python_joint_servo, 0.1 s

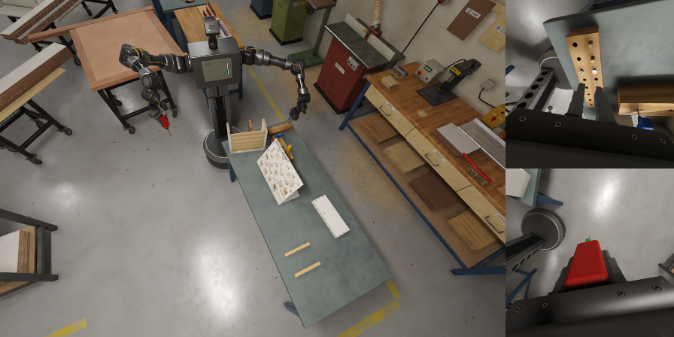R joints 144 41 -141 95 -77 36 -96, 505 -425 507, 0 0 -100, 72 -69 0, 42. L joints 79 69 -117 76 -56 25 -4, 393 550 126, -10 -35 -93, 97 -23 -1, 18. Torso joints 871. Base. Camera 1526 -146 1575, -45 15 -88, 26 96 4
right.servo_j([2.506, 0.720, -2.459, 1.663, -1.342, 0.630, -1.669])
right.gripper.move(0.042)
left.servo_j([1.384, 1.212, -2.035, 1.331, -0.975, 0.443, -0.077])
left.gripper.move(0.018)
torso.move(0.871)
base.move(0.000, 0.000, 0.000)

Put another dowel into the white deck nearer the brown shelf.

right.servo_j([2.509, 0.721, -2.459, 1.665, -1.344, 0.631, -1.669])
right.gripper.move(0.032)
left.servo_j([1.314, 1.183, -2.043, 1.243, -0.910, 0.465, -0.112])
